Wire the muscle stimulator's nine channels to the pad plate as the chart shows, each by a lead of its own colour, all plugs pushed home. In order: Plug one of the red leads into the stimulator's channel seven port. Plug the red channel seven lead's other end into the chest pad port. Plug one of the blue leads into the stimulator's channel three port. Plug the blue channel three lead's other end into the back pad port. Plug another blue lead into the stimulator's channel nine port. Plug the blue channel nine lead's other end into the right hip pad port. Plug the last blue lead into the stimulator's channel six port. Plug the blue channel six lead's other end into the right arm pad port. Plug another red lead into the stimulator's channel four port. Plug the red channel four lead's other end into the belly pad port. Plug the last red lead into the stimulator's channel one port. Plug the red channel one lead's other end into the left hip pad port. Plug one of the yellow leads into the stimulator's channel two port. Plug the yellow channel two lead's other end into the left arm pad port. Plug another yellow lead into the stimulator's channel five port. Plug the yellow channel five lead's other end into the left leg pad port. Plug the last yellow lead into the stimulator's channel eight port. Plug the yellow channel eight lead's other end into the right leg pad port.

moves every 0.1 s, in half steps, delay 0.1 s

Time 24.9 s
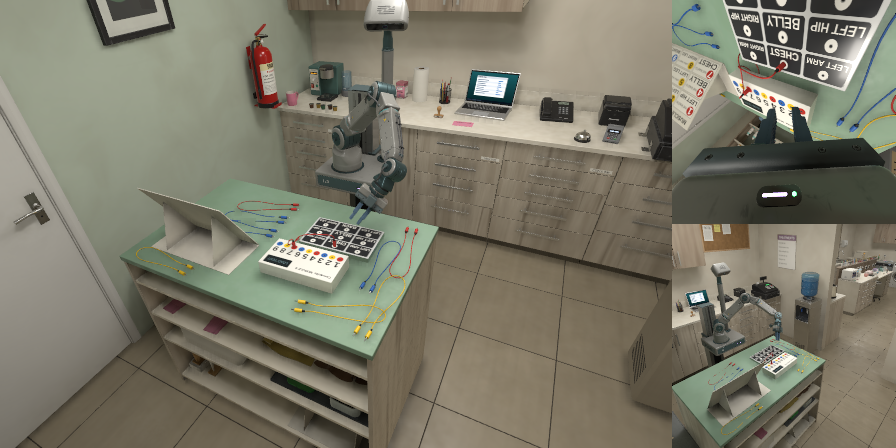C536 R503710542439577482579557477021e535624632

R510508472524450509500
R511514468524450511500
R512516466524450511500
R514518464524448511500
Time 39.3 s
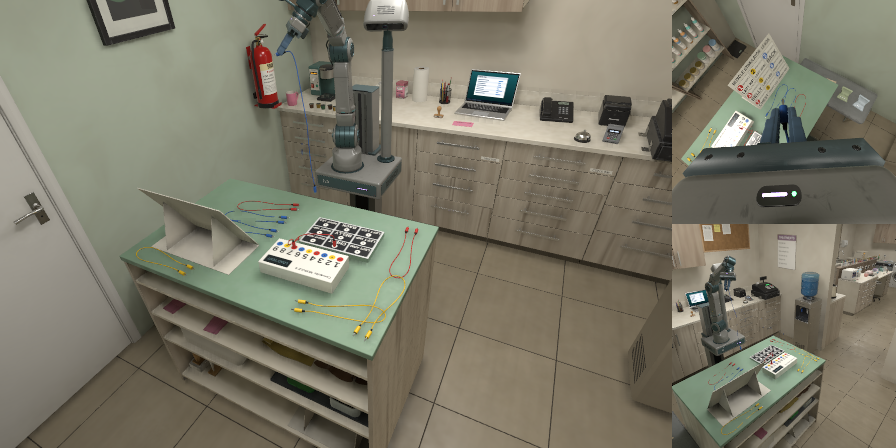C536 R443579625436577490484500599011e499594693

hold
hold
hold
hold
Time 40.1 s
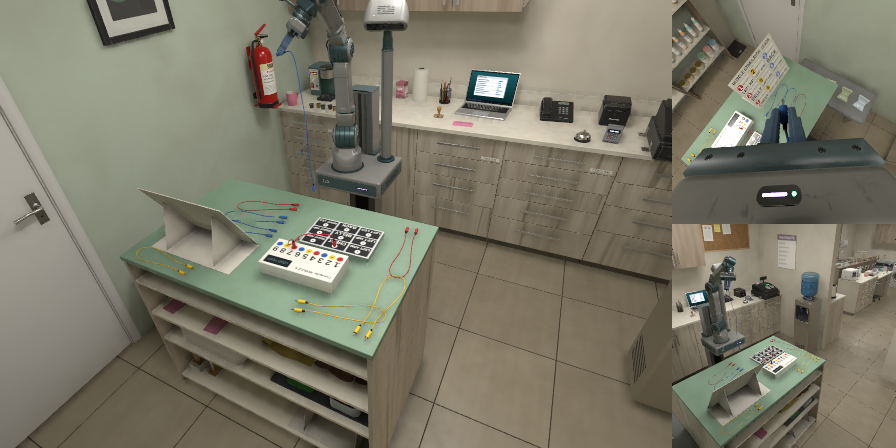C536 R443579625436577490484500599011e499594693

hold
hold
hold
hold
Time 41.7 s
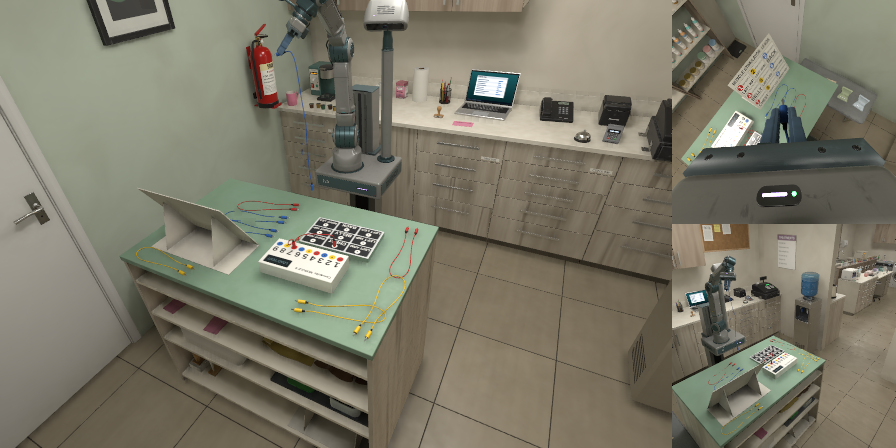C536 R443579625436577490484500599011e499594693

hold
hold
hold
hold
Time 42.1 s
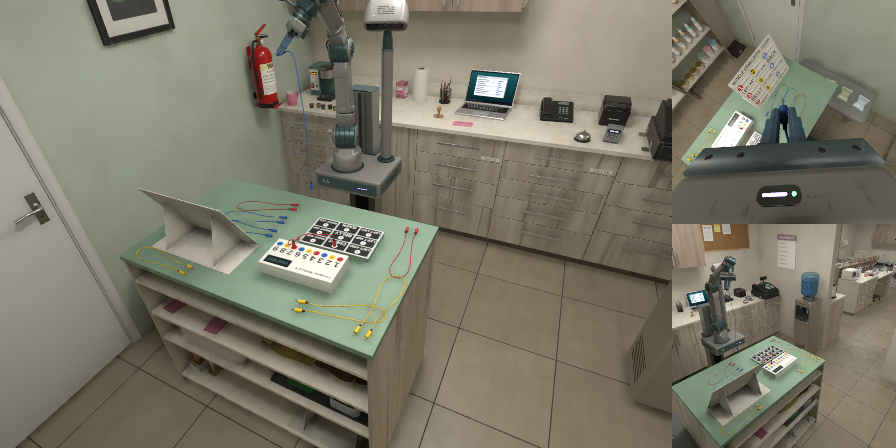C536 R443579625436577490484500599011e499594693

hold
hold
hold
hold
R500532500
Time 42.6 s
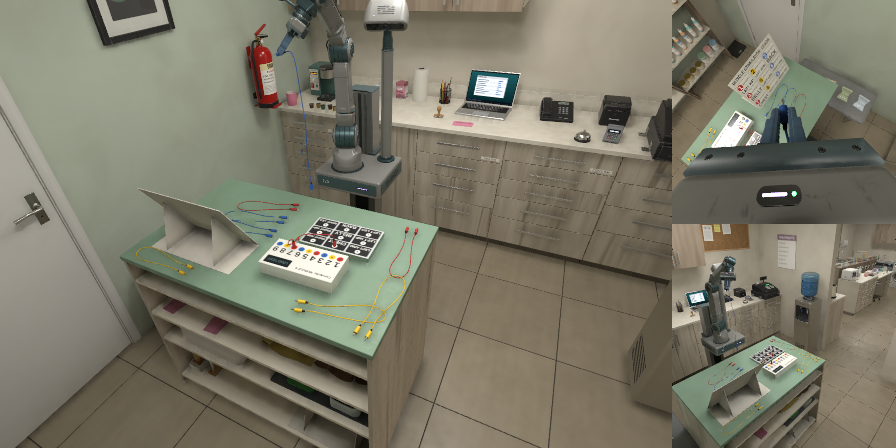C536 R443579625436577490484500599011e499594693

R498566499
R499604502
R503622497501502498500
R509630474502508492500
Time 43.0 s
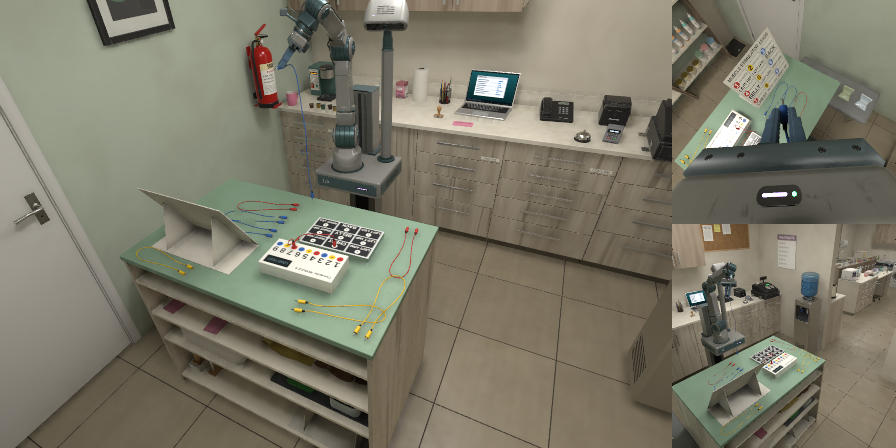C536 R443597624436576490485500599011e501594705

R517624447502514486500
R525614418502520480500
R531604405501524475500
R532598399501526473500
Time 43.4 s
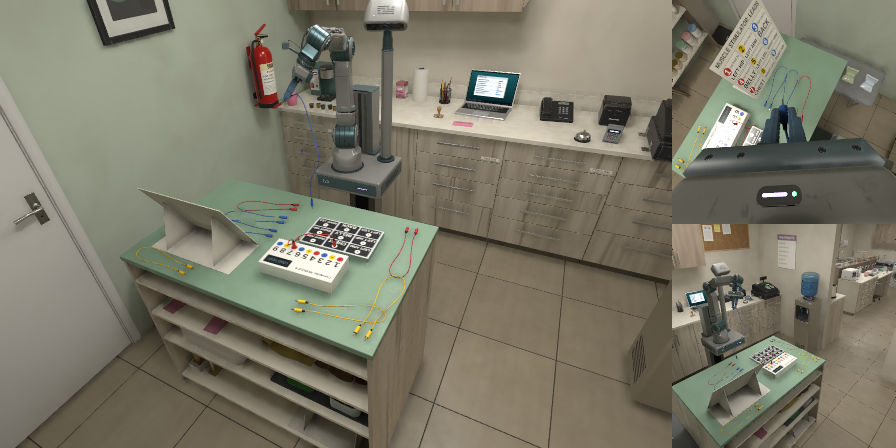C536 R447620611445584499498500600011e500594694

R532596401499526473500
R528586414497534474500
R524574428495544474500
R522566438493552473500
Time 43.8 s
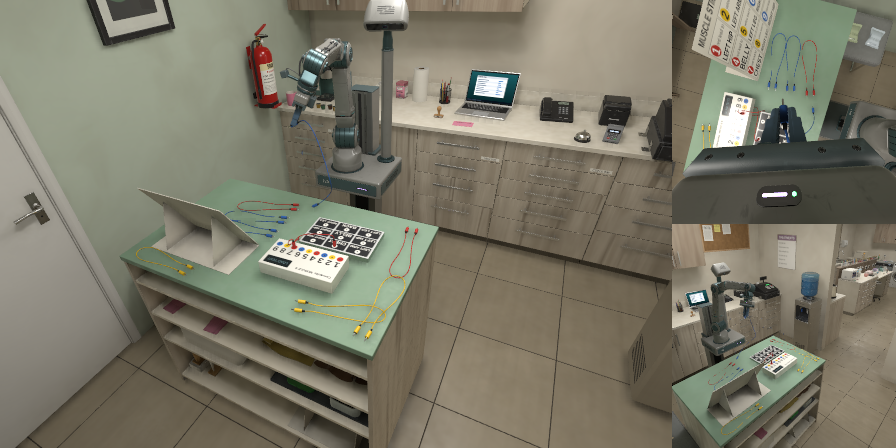C536 R453638593462592508522500598011e496596673

R520564437491552474500
R521562439489552474500
R523562440486552475500e491524435
R522564438486554477500
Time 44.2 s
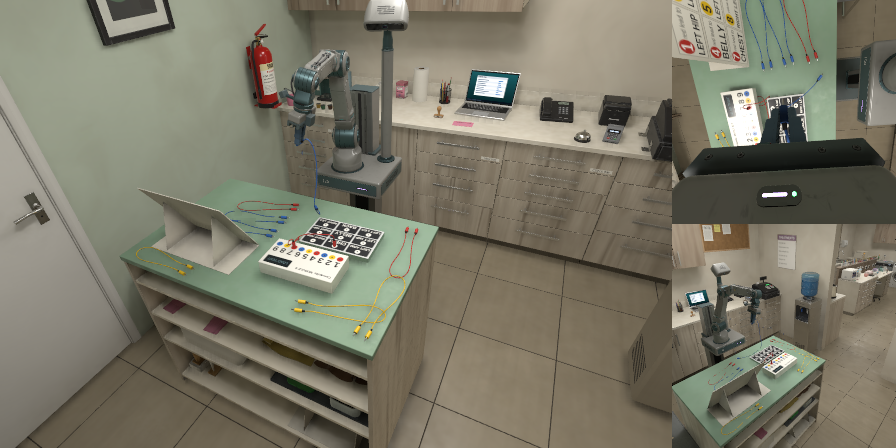C536 R457651580483598511556500583011e493600658

R524564436483554481500
R522562438480554482500
R521562439478554481500
R522562438477552485500
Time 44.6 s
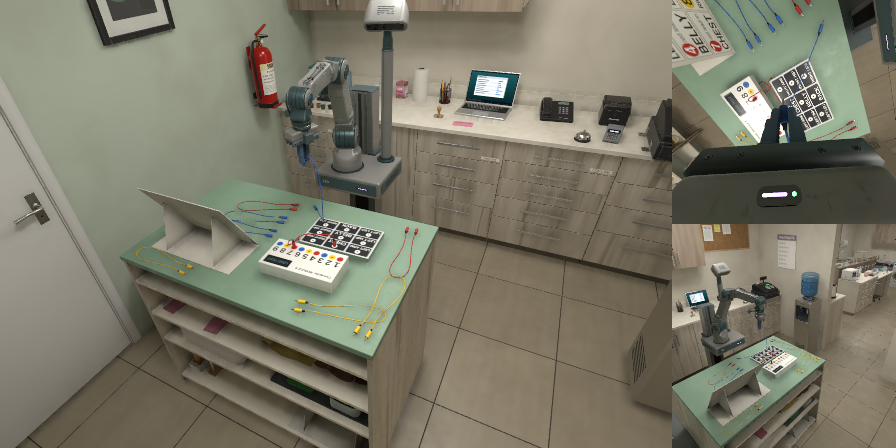C536 R461664568499600502582500557011e492604650

R523564434475552487500
R525562432474552489500
R523562434474554491500
R523560432473554494500
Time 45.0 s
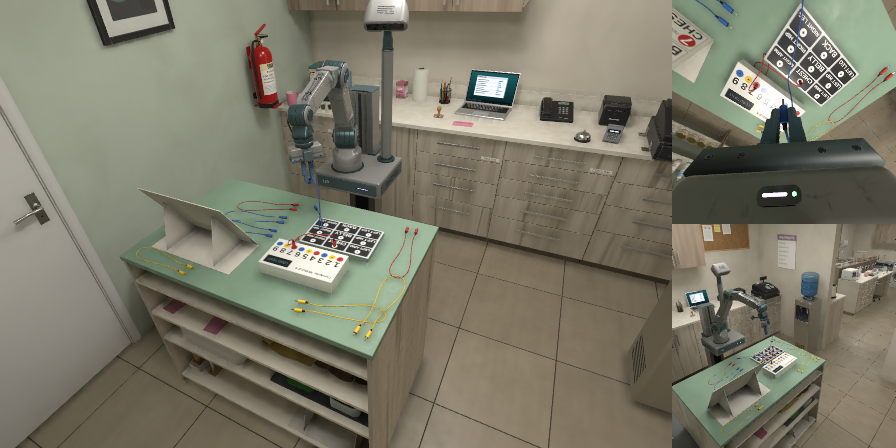C536 R466676554504599485597499523011e492606646

R523560432471554498500
R525560432471552500500
R523560434472552503500
R519558439474554505500
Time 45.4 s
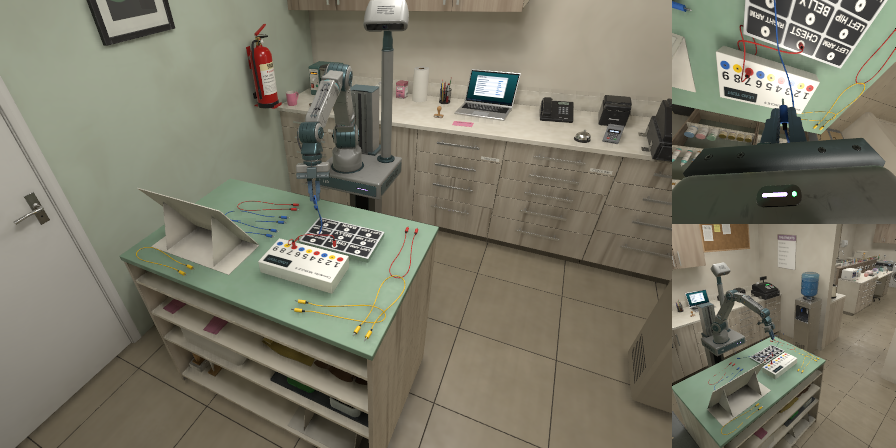C536 R470689540495594466599500486011e497608641

R517558447473554507500
R515570454474554511500
R513584460475552514500e599548451
R511592468477552514500e621568445
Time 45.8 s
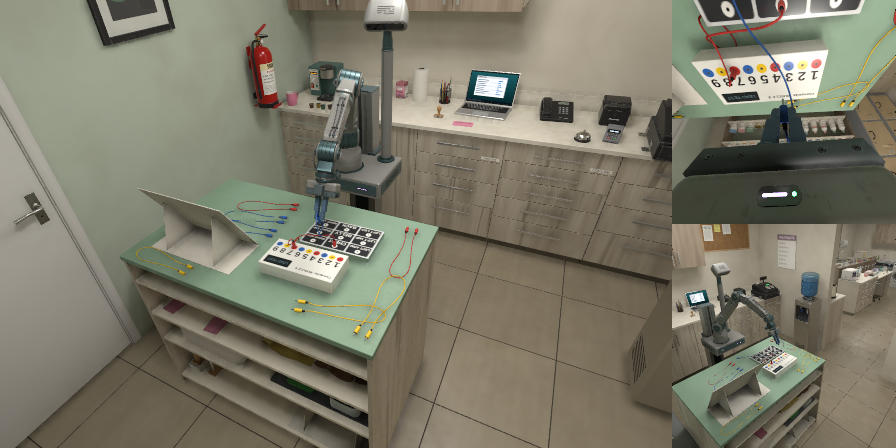C536 R472703531475587457587500450011e511615633

R508588477477550516500e629582449
R506572487481542515500
R504558493488530513500
R501554496
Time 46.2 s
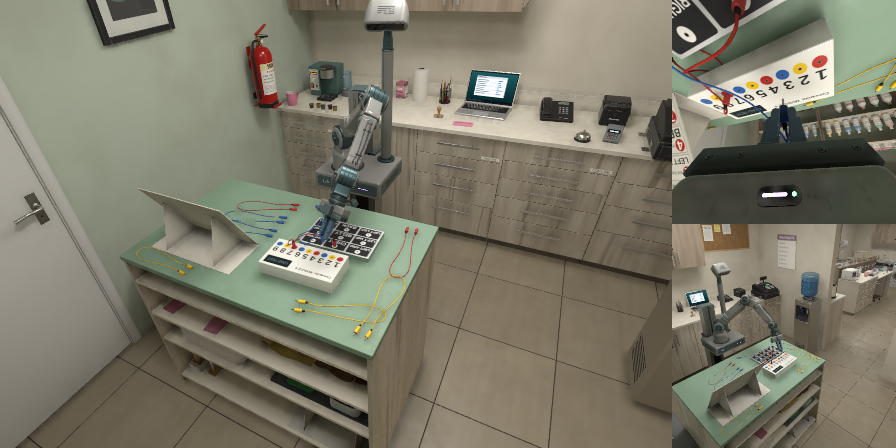C536 R474718527454578457568500427011e532630624

R501552498
R499536502500500500500
R499514502
hold
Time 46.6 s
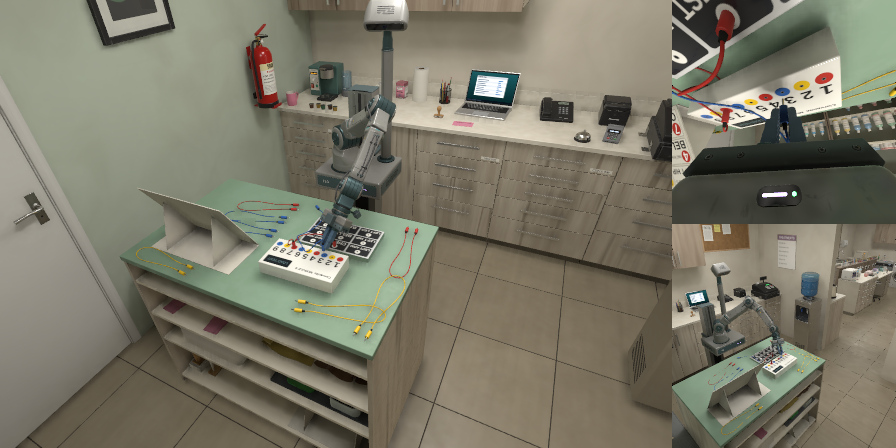C536 R474726527453577457567500426011e535635621

hold
hold
R500508500498500501500
R500514500495500503500
R500518500
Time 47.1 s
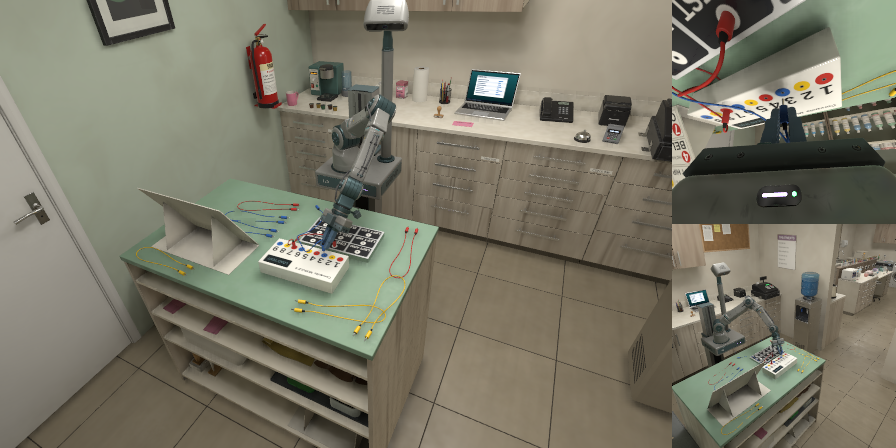C536 R474726527452576457567500426011e536637621

R500512500
R500514500
R500516500
R500520500
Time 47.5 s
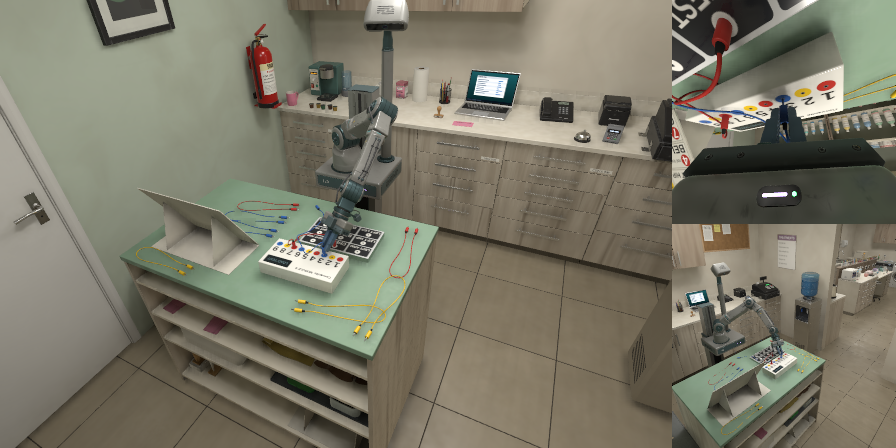C536 R474729527452575456567499426011e537638620

R500526500
R500524500
R500526500
R500520500
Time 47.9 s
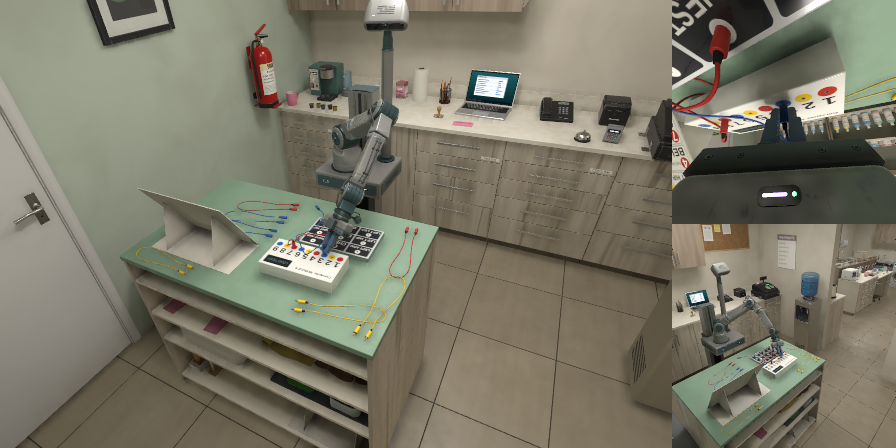C536 R474731527451575455567499426011e537640619

R500506500
R500500500
R500496500
R500496500501500498500
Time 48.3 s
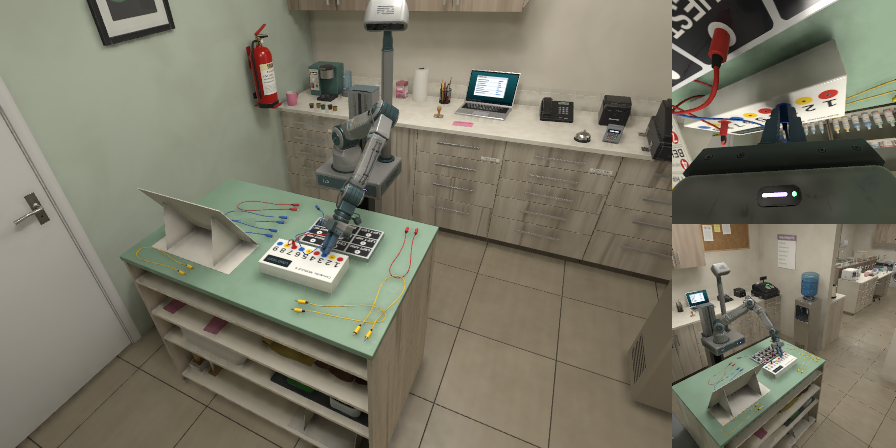C536 R474732527451575456567499426011e537640619

hold
hold
R500496500500500500511
hold
